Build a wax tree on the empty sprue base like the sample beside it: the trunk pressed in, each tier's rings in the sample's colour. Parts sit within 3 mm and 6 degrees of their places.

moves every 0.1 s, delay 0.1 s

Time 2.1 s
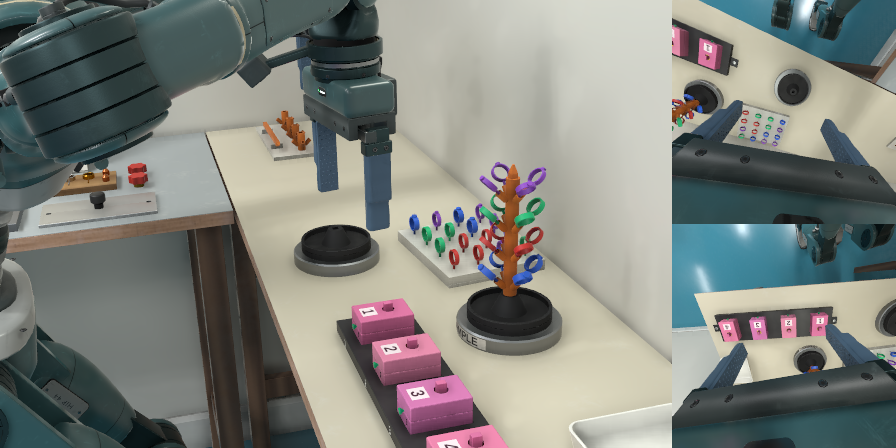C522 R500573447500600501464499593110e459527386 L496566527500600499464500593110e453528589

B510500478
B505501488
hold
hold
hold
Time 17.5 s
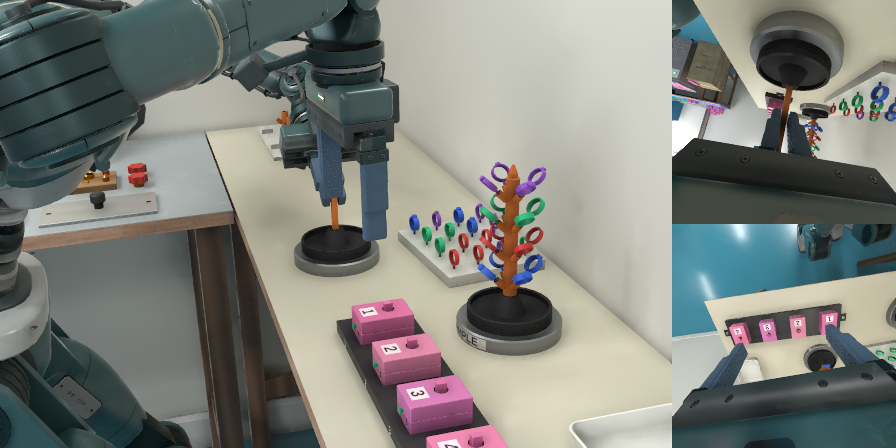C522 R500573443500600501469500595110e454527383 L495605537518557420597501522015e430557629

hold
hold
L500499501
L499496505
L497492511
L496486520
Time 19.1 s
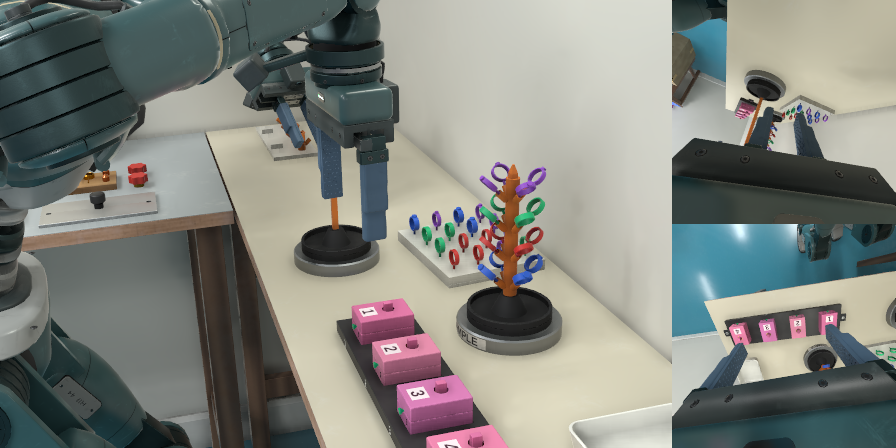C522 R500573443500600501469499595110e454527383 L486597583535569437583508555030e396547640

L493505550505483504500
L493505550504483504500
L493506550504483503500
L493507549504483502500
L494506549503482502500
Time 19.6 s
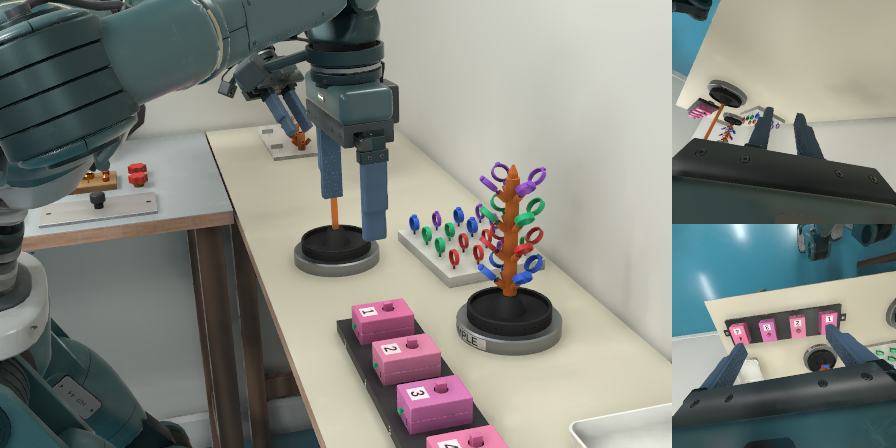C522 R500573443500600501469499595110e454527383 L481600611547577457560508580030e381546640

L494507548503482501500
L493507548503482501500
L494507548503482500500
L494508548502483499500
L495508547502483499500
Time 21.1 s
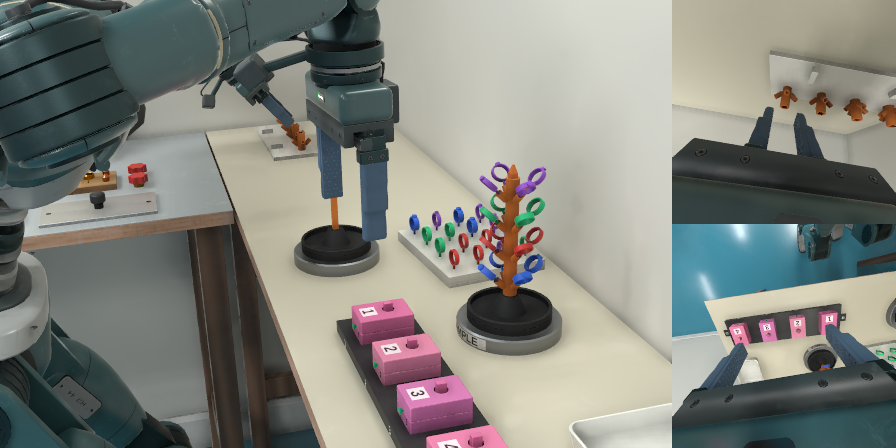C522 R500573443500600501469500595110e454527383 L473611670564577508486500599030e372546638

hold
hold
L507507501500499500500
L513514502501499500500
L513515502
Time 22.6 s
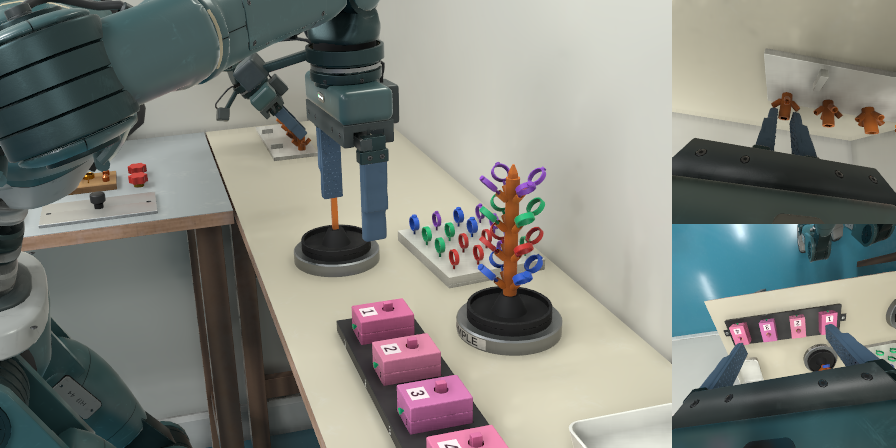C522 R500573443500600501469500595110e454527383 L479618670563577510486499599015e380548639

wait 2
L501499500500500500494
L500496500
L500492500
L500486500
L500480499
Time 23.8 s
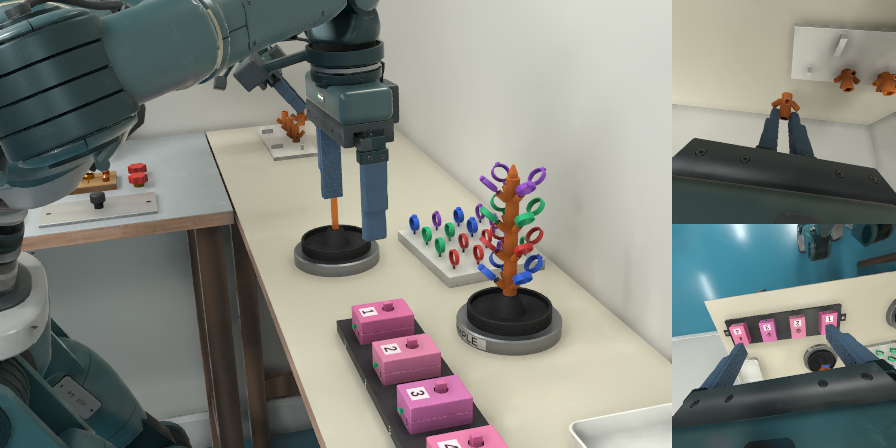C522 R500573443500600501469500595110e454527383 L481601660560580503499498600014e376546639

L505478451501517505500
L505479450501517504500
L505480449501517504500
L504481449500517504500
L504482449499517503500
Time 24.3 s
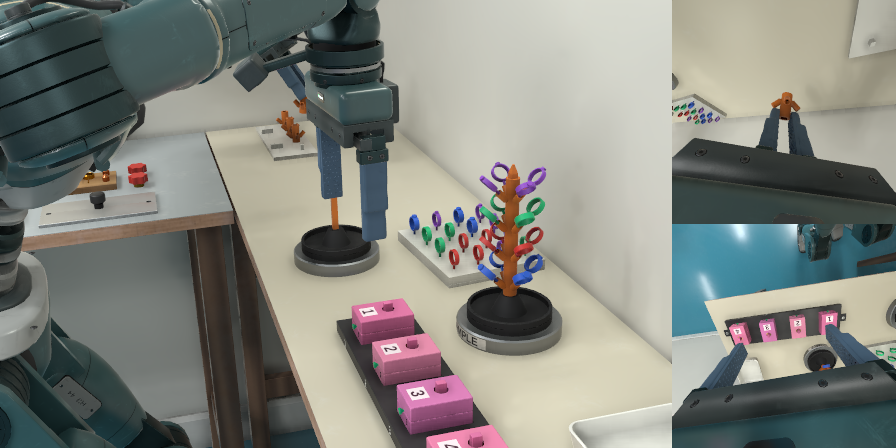C522 R500573443500600501469500595110e454527383 L484589633551585487530497595014e380545640

Re500500500 L504483449499517502500e519495501
L505483448500517502500
L505483448499517502500
L504485448498517501500
L504485448498517501500
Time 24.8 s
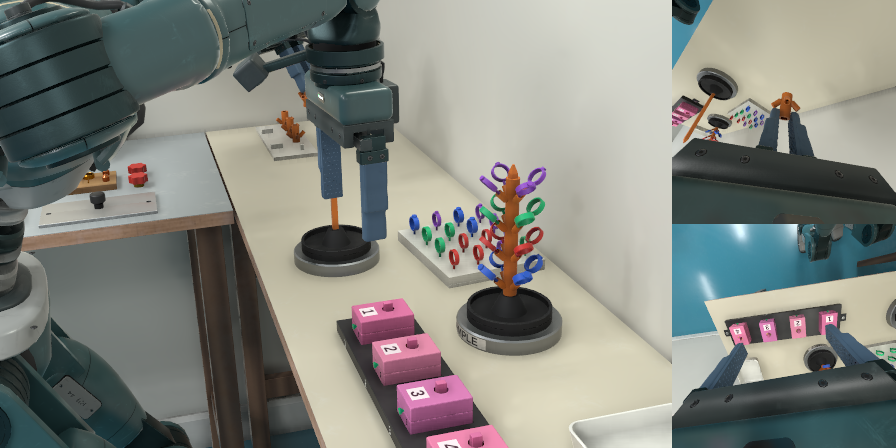C522 R500573443500600500469500595110e454527383 L487580605541586471559500581014e392543640

L504485448498517500500
L505485448498517500500e533491494
L505485448497517500500e535491492
L504486448497517499500
L504488448497518498500
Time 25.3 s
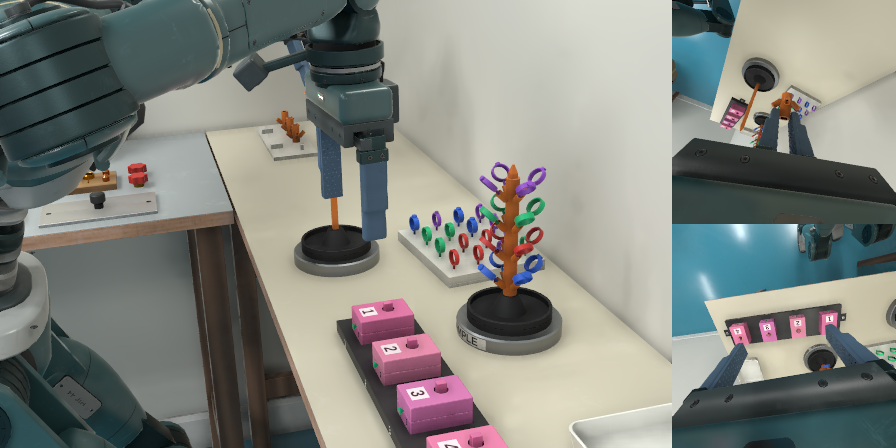C522 R500573443500600500469500595110e454527383 L491572576529585456582503558014e410540638

L504487447496518498500
L504488448495517498500
L504490452495516498500
L504492456495515498500
L503495464496512497500
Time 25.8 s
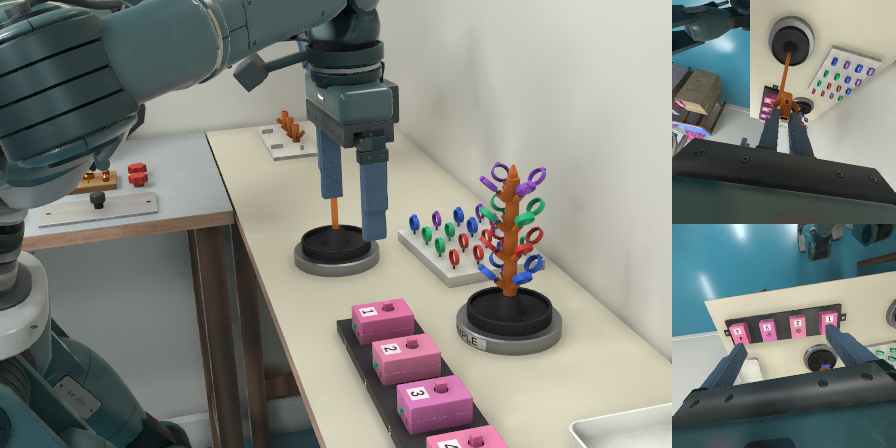C522 R500573443500600500469500595110e454527383 L494566548515580442596503528014e430539630

L502498472497510497500
L501501483497507498500
L501503491498504499500
L500502497499502500500
L500501499
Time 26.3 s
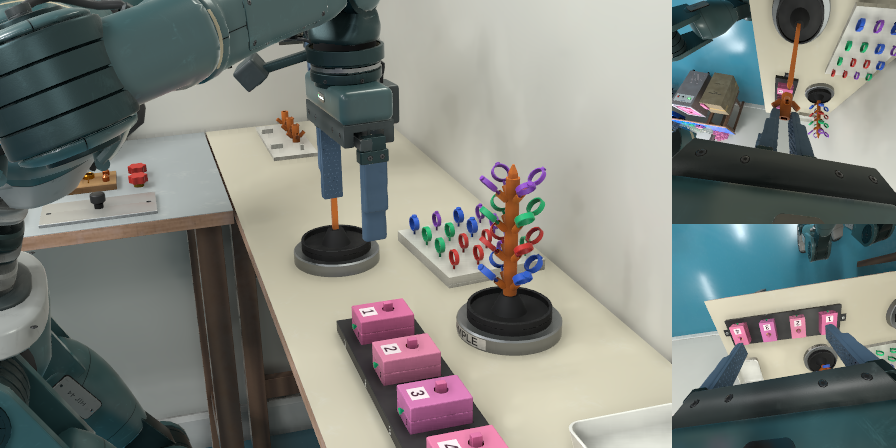C522 R500573443500600500469500595110e454527383 L495565537509577436599500514014e439540624

hold
hold
hold
L500504500500499499500
L501509500500498499500
L501511501
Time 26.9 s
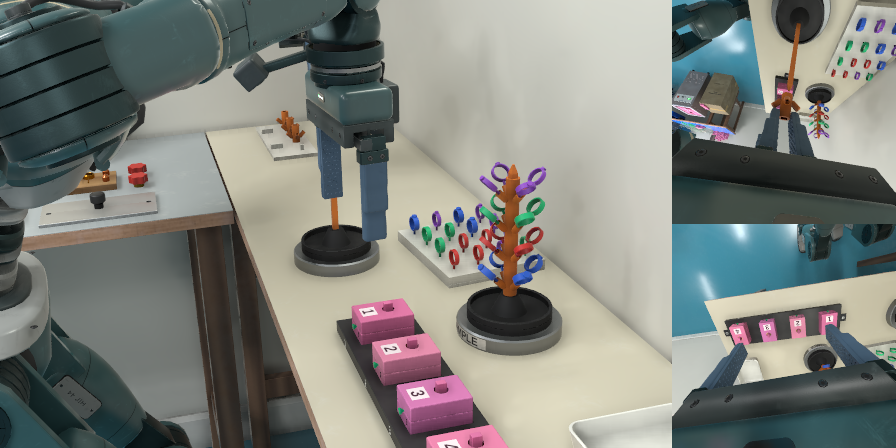C522 R500573443500600501469500595110e454527383 L495567537510577436599499515014e439541624

L500512501
L500519500
L500528500
L500533500
L500533500
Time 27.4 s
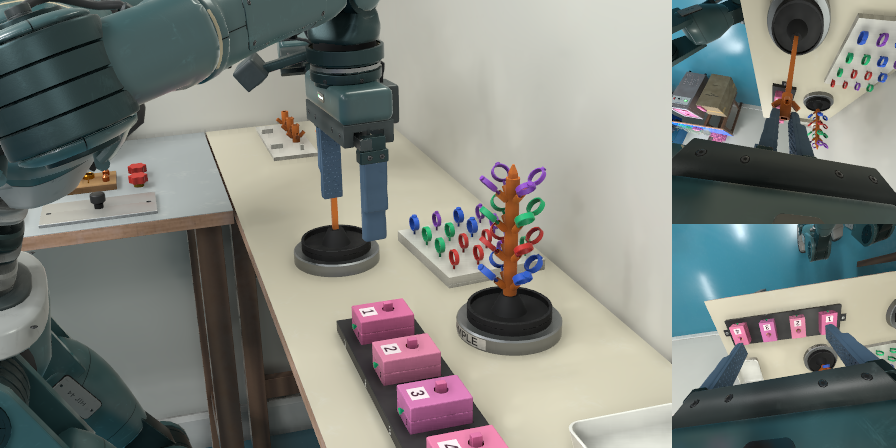C522 R500573443500600501469500595110e454527383 L495578537510577436599499515014e438545625

L500532500
L500533500
L500533500
L500533500e499511499
L500532500
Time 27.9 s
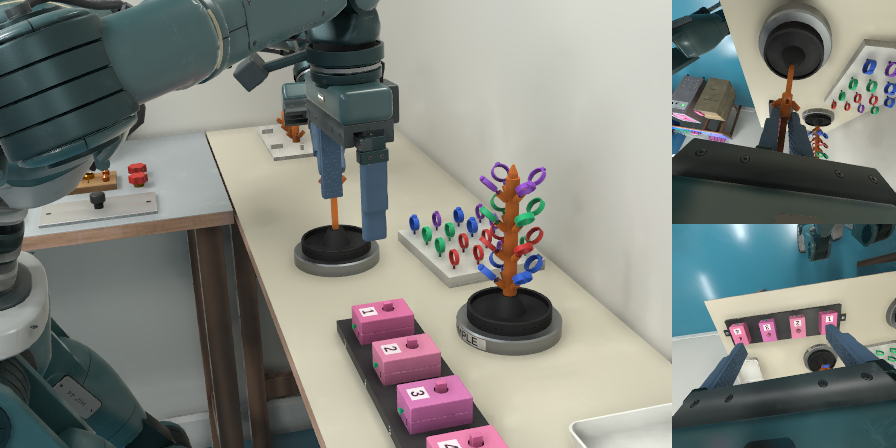C522 R500573443500600501469500595110e454527383 L495596537510577436599499515014e437554625

L500530500
L500523500
L500513500
L500506500
hold
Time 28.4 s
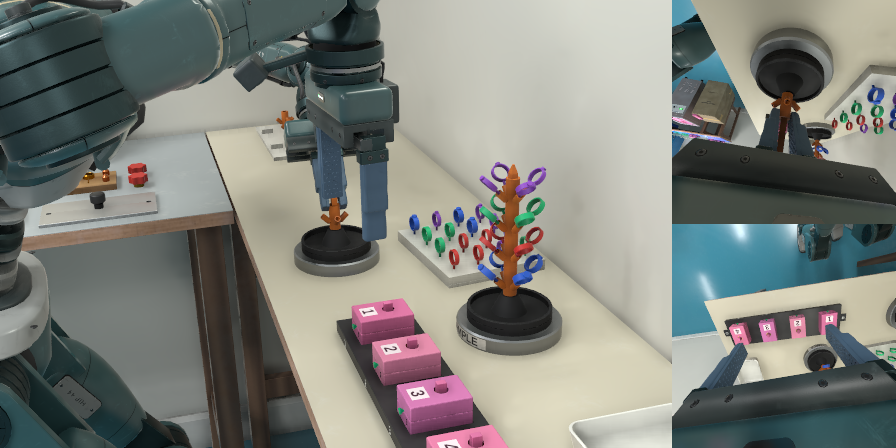C522 R500573443500600501469500595110e454527383 L495608537510576436599499515014e437559625

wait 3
L500501500501500500516
hold
hold
L500500500
hold
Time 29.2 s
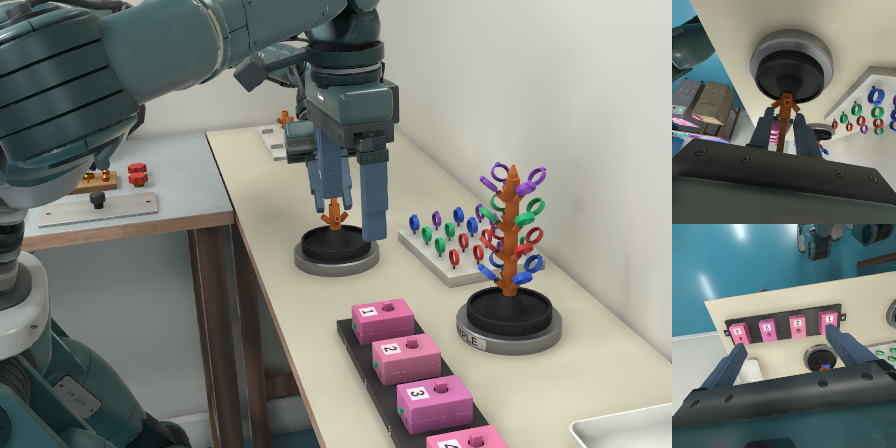C522 R500573443500600501469500595110e454527383 L495608537510577437599499515030e437559625

hold
L500497503
L499492507
L498485512
L498478518
L499477524500498501500
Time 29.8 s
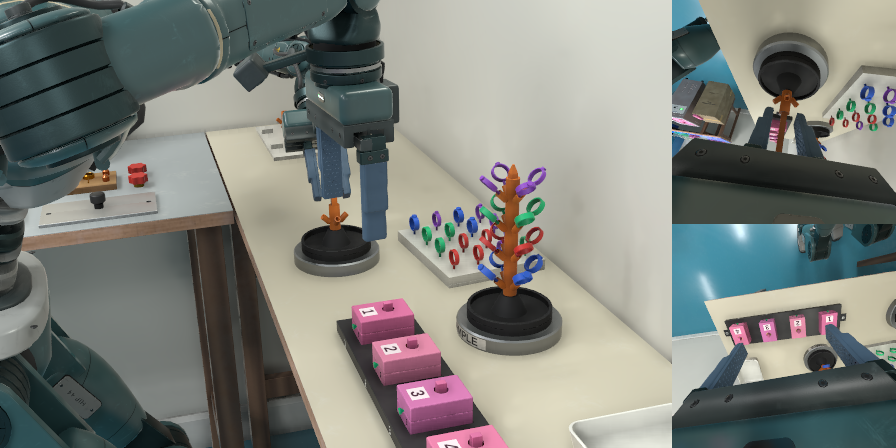C522 R500573443500600501469500595110e454527383 L494604541510577437599499515030e435557626

L502482528502494502500
L505487535503489502500
L507490545504486503500
L507492552505484503500
L505494554505483503500
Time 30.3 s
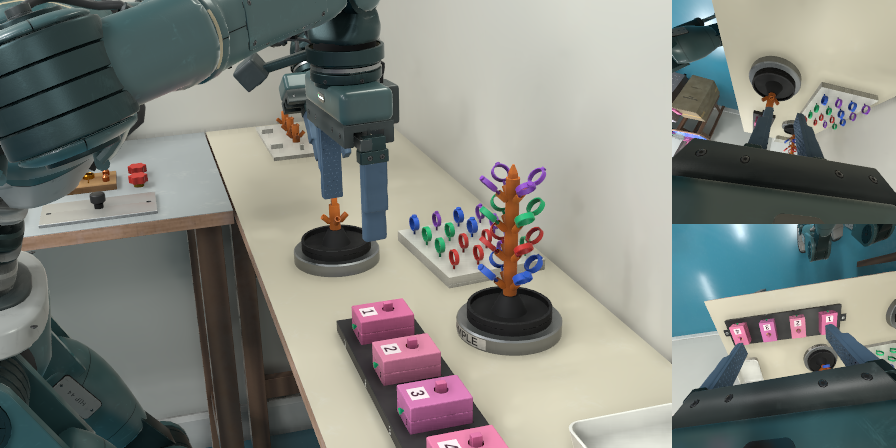C522 R500573443500600501469500595110e454527383 L496595561518581444594502533030e425552633

L503495554504483502500
L502497555504483502500
L501498555504482502500
L500499555503482502500
L498501554503482501500
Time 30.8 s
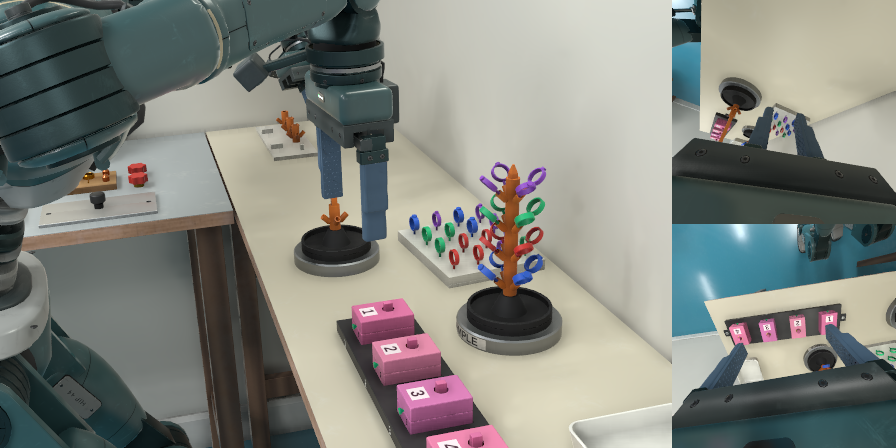C522 R500573443500600501469499595110e454527383 L496593591531585458578502562030e410548638

L496502555503482500500
L494503555502482500500
L493504554502482499500
L492505553502482499500
L491506553501482499500
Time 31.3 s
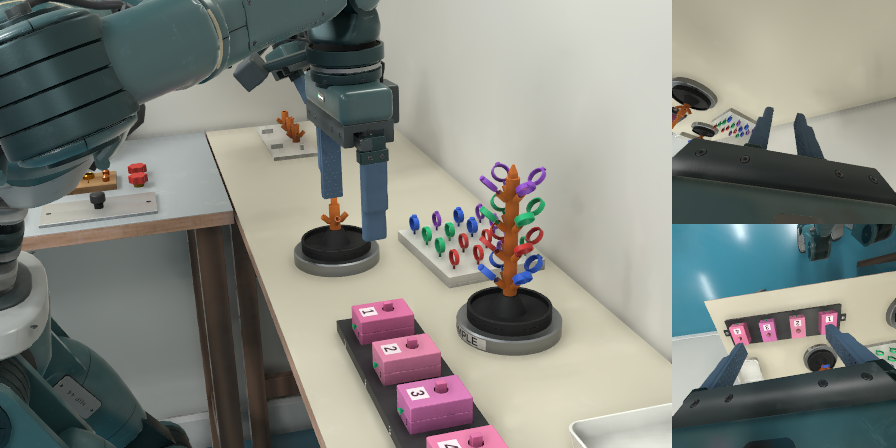C522 R500573443500600501469499595110e454527383 L492595621543587474553499585030e395547640

L489508553500481498500
L487509553501482497500
L486510552501482497500
L485510551500482496500
L484512551499482496500
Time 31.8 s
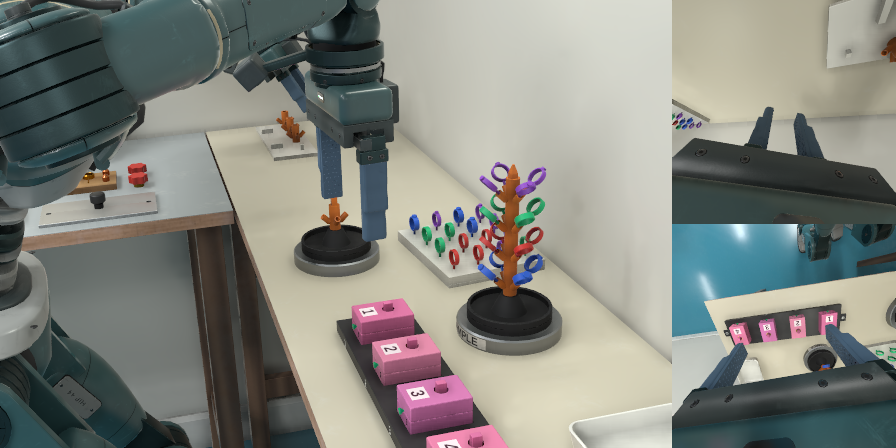C522 R500573443500600501469499595110e454527383 L485599650552585492521497598030e383547640

L483513550499483495500
L482514547499483495500
L482515544499484495500
L484515538499486495500
L487513531500489496500
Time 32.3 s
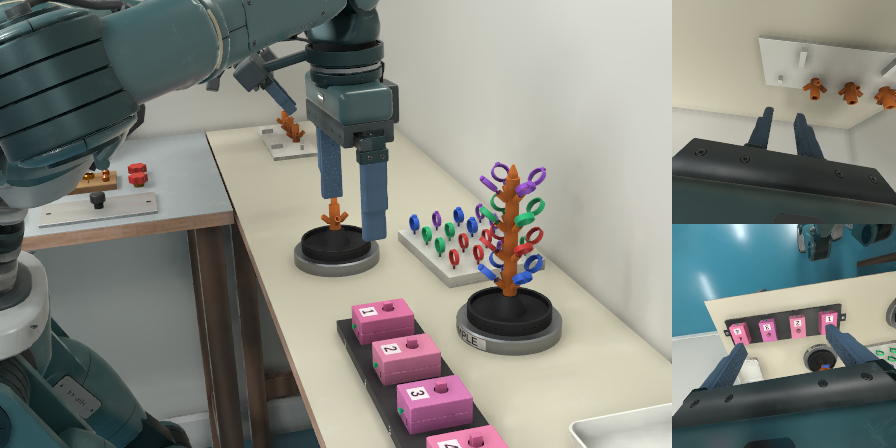C522 R500573443500600501469500595110e454527383 L474607675560580508489498599030e376546639

L492510522500492497500
L497508513500494498500
L499506506500496499500
L500503502
hold
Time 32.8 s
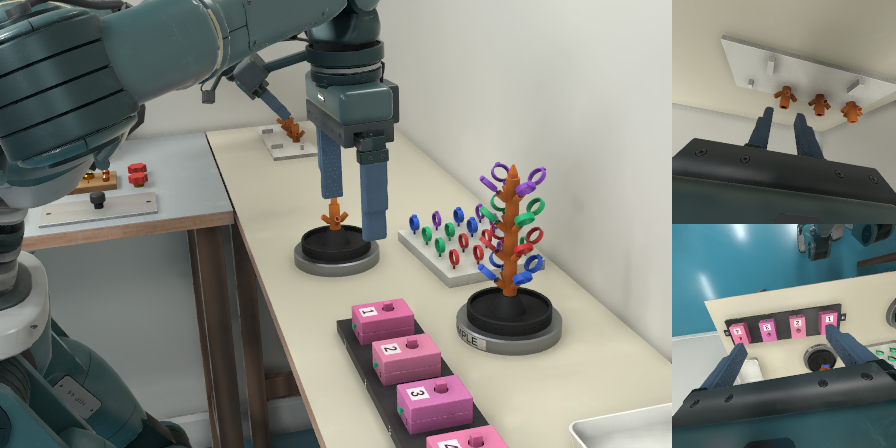C522 R500573443500600501469500595110e454527383 L471611684562577515477499597030e375547639

hold
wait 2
L506506500
L511512501499501500500
L511514502
L509512502
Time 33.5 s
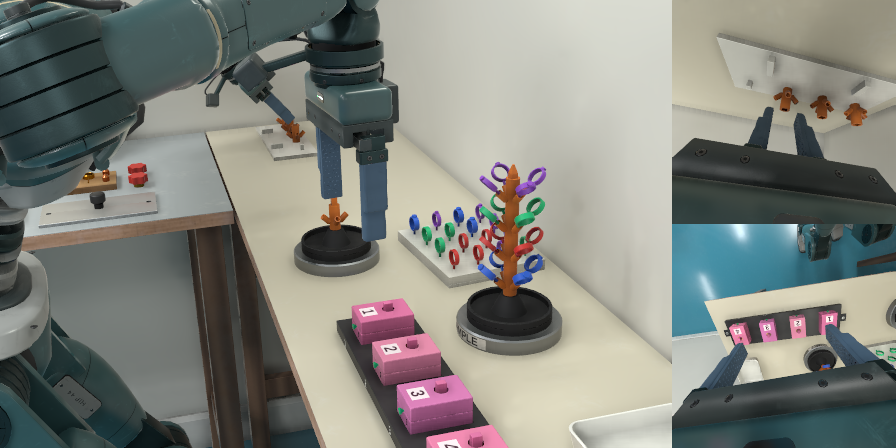C522 R500573443500600501469500595110e454527383 L473614684562577514477500597030e378548639

L506508501
L504504501
hold
hold
L500500500500500500479
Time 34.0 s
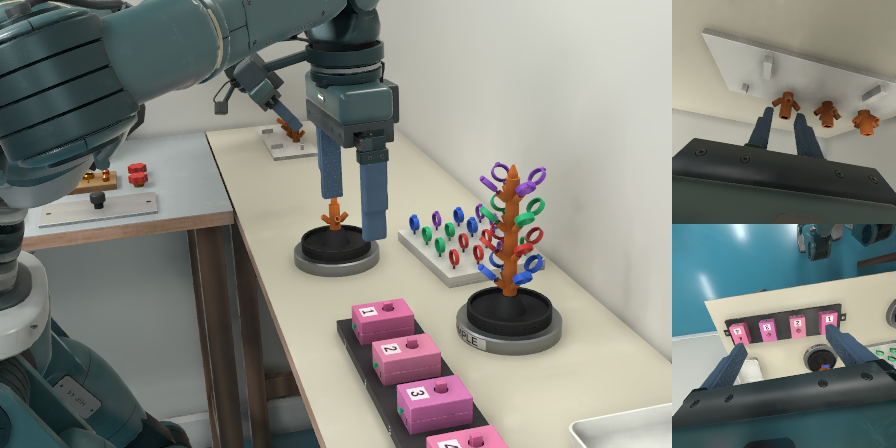C522 R500573443500600501469500595110e454527383 L476618685562577514478500597030e382550640

hold
hold
hold
hold
L500497500500500500494
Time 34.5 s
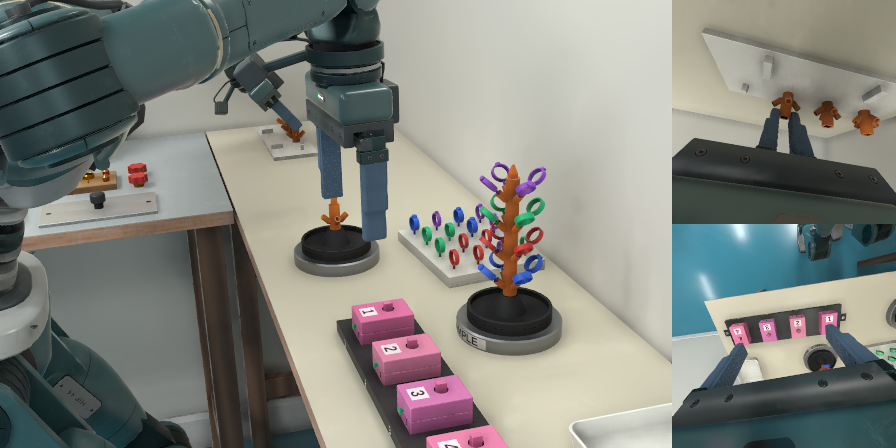C522 R500573443500600501469500595110e454527383 L476618685562577514478500597014e382550640

L500492500
L500485500
L500480499
L504476492500503501500
L508475482501507502500
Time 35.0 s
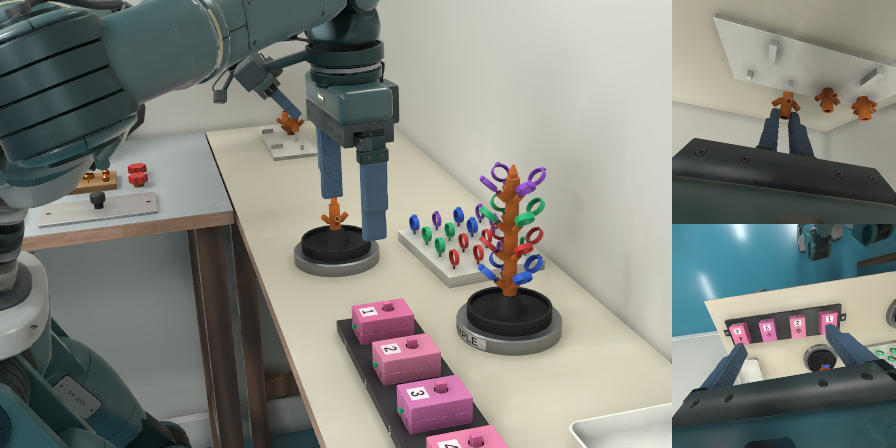C522 R500573443500600501469500595110e454527383 L477611685562577514478500598014e381549639

L513474470501510504500
L517475460501513505500
L519476455501514505500
L517479452501515504500
L516480451500515504500
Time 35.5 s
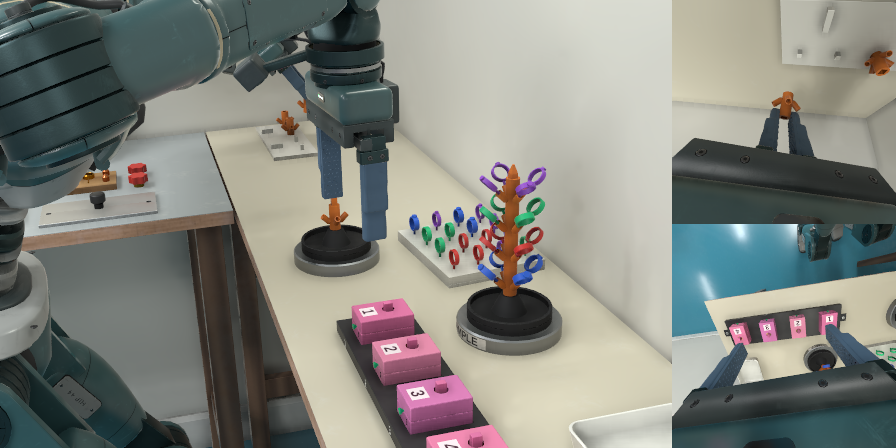C522 R500573443500600501469500595110e454527383 L485597665558582502500497600014e382547640

L515481450500515504500
L514482449500516503500
L512483449500516503500
L511484449500515503500e519496500
L510484448499515502500e519495500
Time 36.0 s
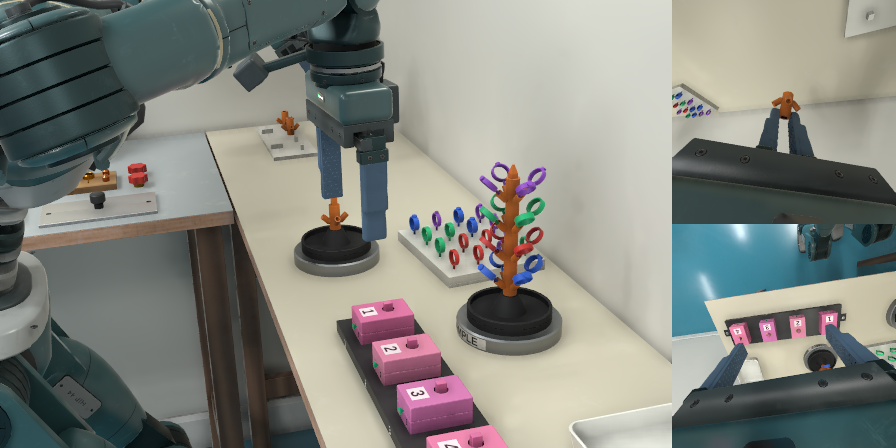C522 R500573443500600500469500595110e454527383 L494587638551585487529498596014e390547640

L509484447499516501500
L507485447499516501500
L506485447499516501500
L505486447498516501500
L503486446498516501500
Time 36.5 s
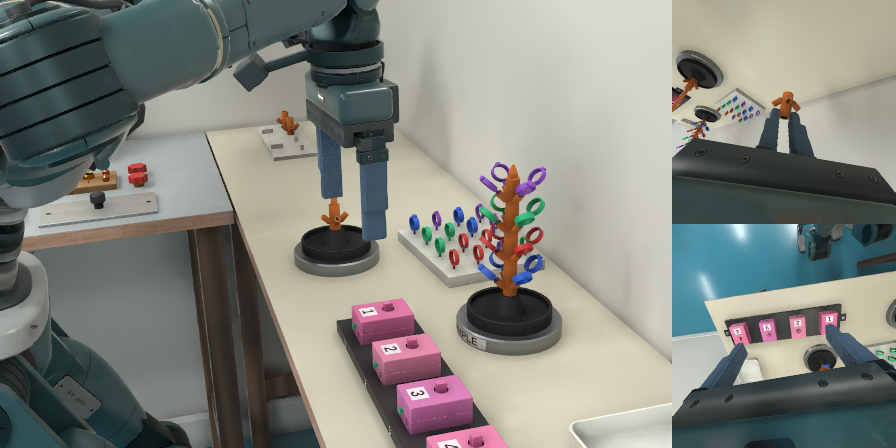C522 R500573443500600500469500595110e454527383 L499579609542586471556500583014e402545640

L502486446498516500500
L501487446498516499500e526495493
L499488446497515499500e526495492
L498488446497515499500e525496490
L497488446497516499500
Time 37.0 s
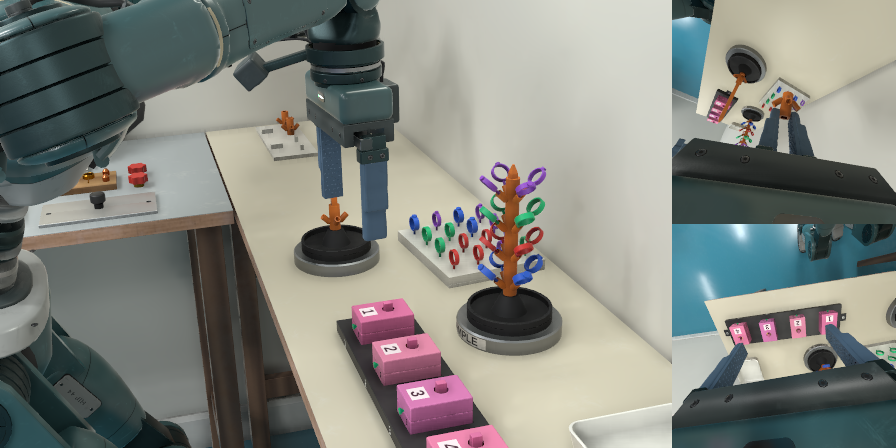C522 R500573443500600500469500595110e455527383 L500571579532584457578503563014e417544636

L495489446497516498500
L493489446496515497500
L492490449496515497500
L491493453496514498500
L492496460496512498500
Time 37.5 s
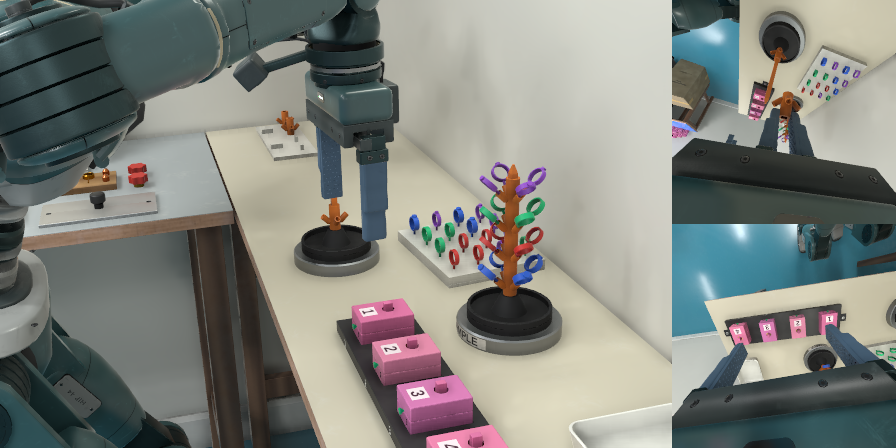C522 R500573443500600500469500595110e455527383 L498565550521580444593502537014e432543630

L493498468497510498500
L494501479498507498500
L496503489498504499500
L499502496
L500501499499501500500
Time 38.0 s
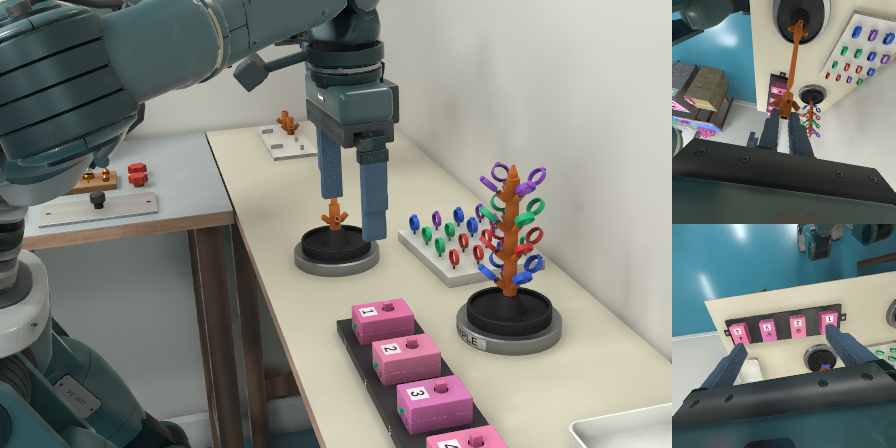C522 R500573443500600501469500595110e455527383 L495566537515577438597501524014e439544625

hold
hold
hold
L501504500
L502508499500501501500
L501510499
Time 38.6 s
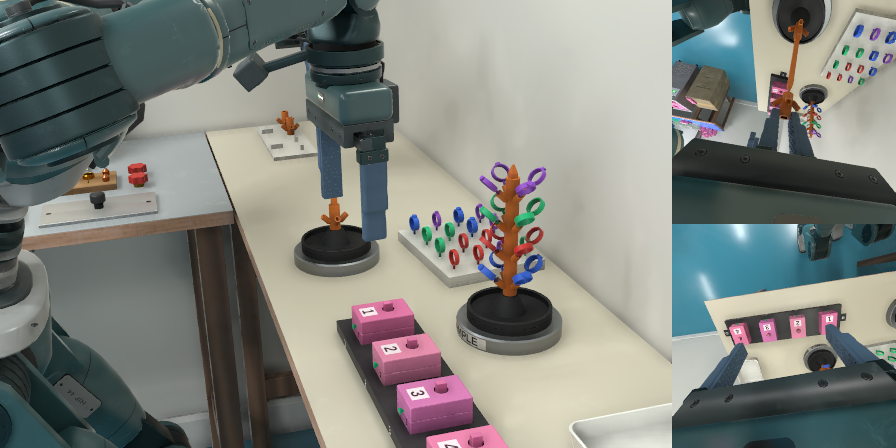C522 R500573443500600501469500595110e455527383 L495567537514576437597501523014e439545625

L500512500
L500519500
L501526500
L501530500
L500531500
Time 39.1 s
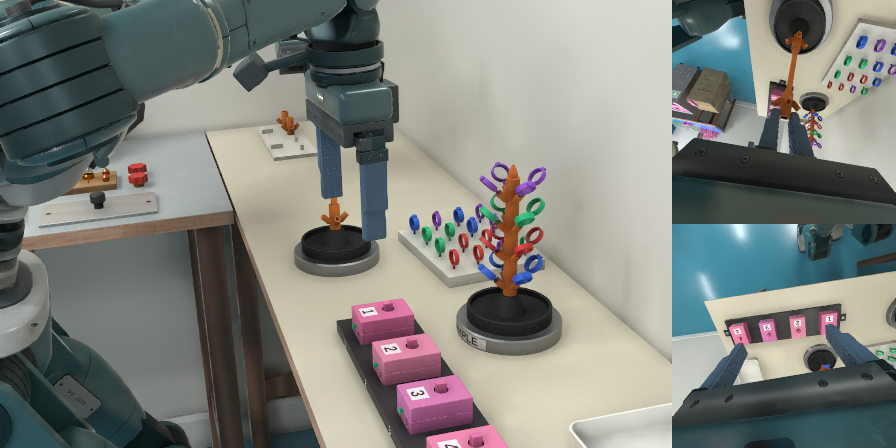C522 R500573443500600501469500595110e455527383 L496577537513577437597502522014e438550625

L500532500
L501531500
L501531500
L500529500
L501522500
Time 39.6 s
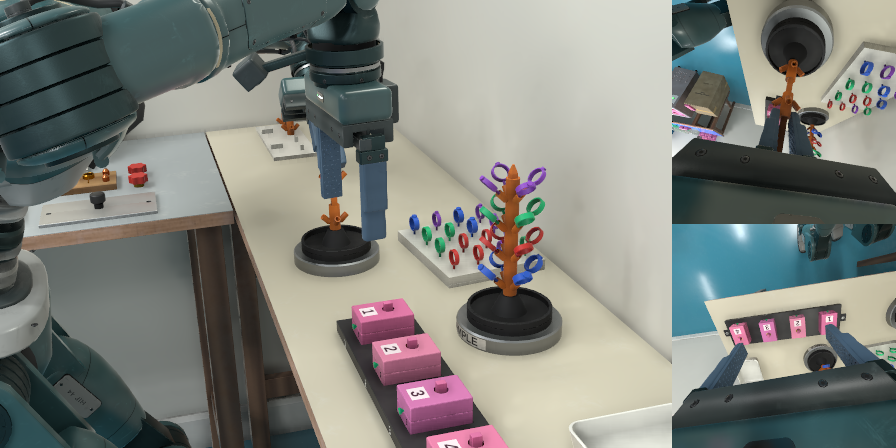C522 R500573443500600501469500595110e455527383 L495594537513577437597502522014e436558625

L501513500
L501506500
hold
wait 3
L501502500501500500516
hold
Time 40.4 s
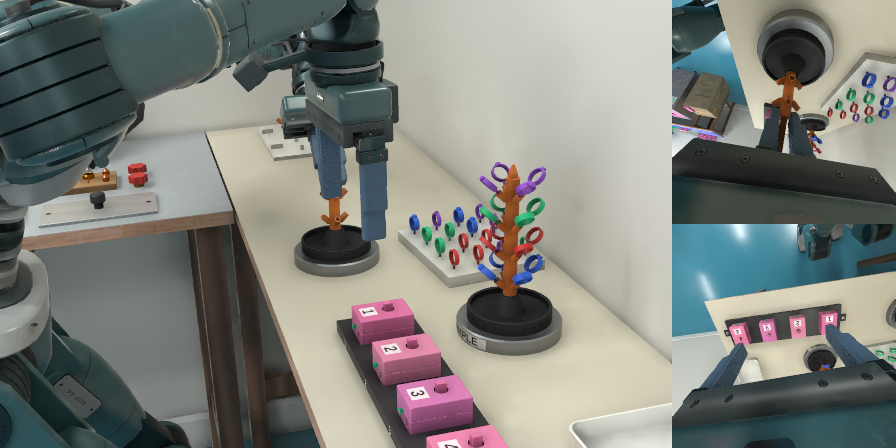C522 R500573443500600501469500595110e455527383 L495599537513576437598501522014e436561625

hold
L500499499
hold
hold
L499497503
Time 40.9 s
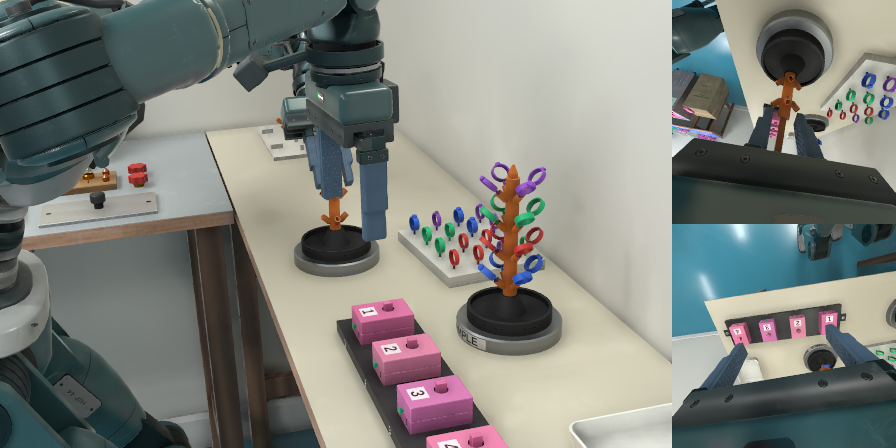C522 R500573443500600501469500595110e455527383 L496599537513577437598501522030e436560625

L498492507
L498485512
L497478518
L497475526500498501500
L500478533502494502500
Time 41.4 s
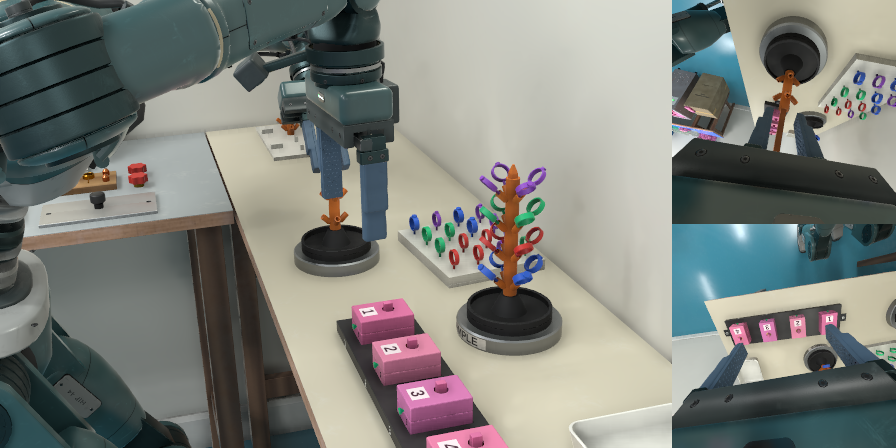C522 R500573443500600501469500595110e455527383 L495593542513577437597501522030e433558627

L503483541503490502500
L505487548504487503500
L505491553504486503500
L504494555504485503500
L503497555504484503500
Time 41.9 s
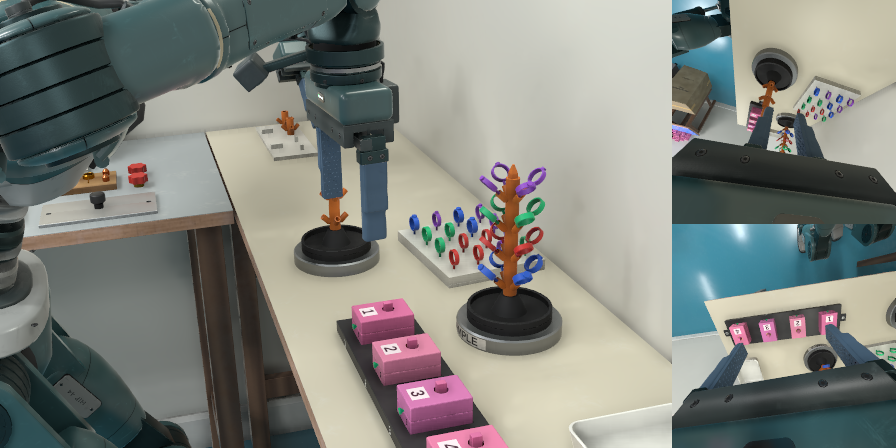C522 R500573443500600501469499595110e455527383 L495584566521581445591504541030e421551635

L502498556504484502500
L500500555504484502500
L499502555504484502500
L498503555503484501500
L497505556503483501500
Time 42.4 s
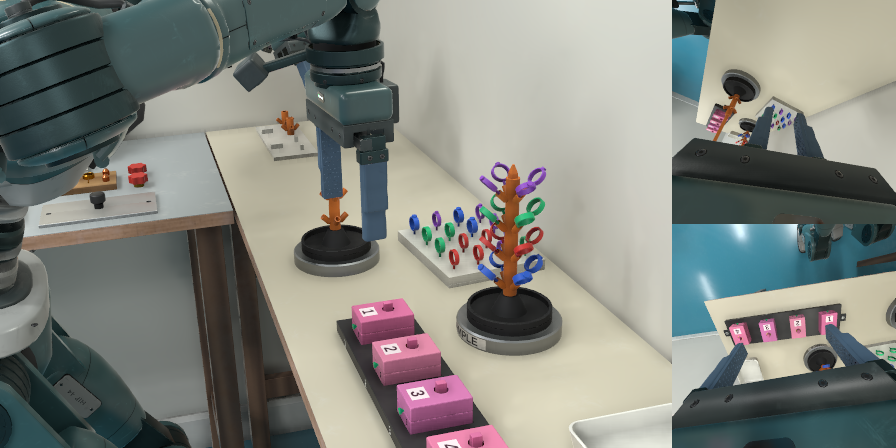C522 R500573443500600501469499595110e455527383 L495583596532586459575504566030e406548639

L495506555503483500500
L494507554503483500500
L493509554502483500500
L492510554502483499500
L491510554501483498500
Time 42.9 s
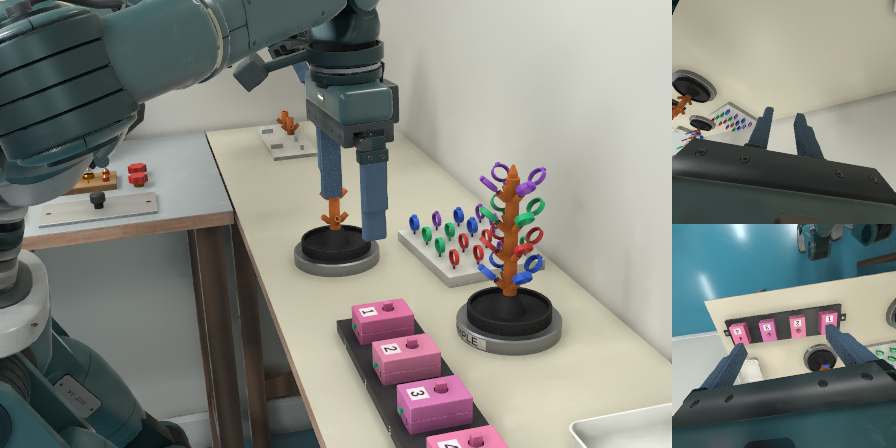C522 R500573443500600501469499595110e455527383 L491587626542587475550501587030e393547640

L489511554501483498500
L488512553501483498500
L487514552501483497500
L486515551501483496500
L485515551500483496500
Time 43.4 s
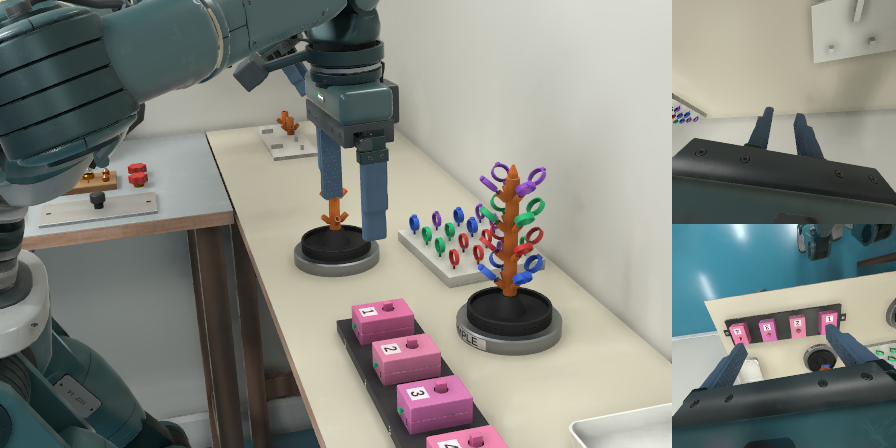C522 R500573443500600501469499595110e455527383 L484593656551586492519498598030e384547640

L484516550500484496500
L483518549500484496500
L483519547500484495500
L483519544500485495500
L484518539500487495500
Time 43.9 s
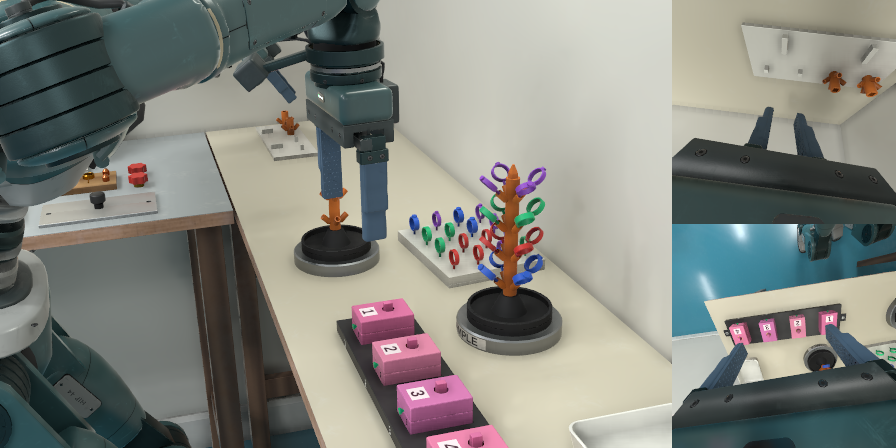C522 R500573443500600501469500595110e455527383 L474603682558581509488498599030e379547639

L488516531500489496500
L492513522500491497500
L496510513500494497500
L499506507500497498500
L500503503
